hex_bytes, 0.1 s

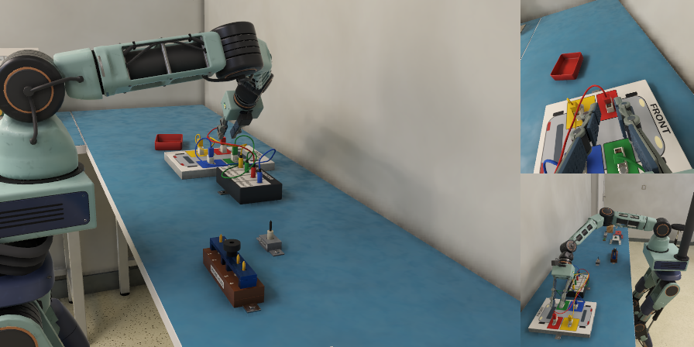R -84 385 1612, -28 66 70, 93 0 38, 27. Base. Camera 479, 1 30 95, 100 -2 0

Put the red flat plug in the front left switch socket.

8487FC6F4800800800CE1800800800
